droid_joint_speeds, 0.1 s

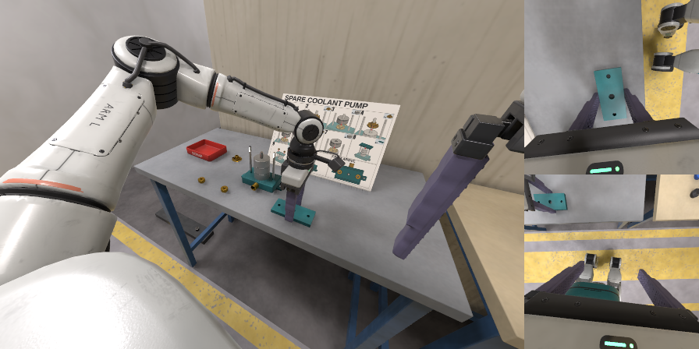R joints 125 24 -80 103 -52 104 -93, 318 -61 242, 0 0 -100, 0 -100 0, 128. L joints -57 146 48 95 117 -68 -35, 490 219 15, 0 0 -100, -98 -18 0, 58. Torso joints 280. Base. Camera 139 56 406, 64 52 -57, 63 -78 0

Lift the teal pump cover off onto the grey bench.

[0.00, 0.00, 0.00, -0.01, 0.00, 0.00, -0.01, 0.00, -0.02, 0.01, 0.00, -0.01, 0.00, 0.01, 0.00, 0.42, 0.000, 0.000, 0.000, 0.00]
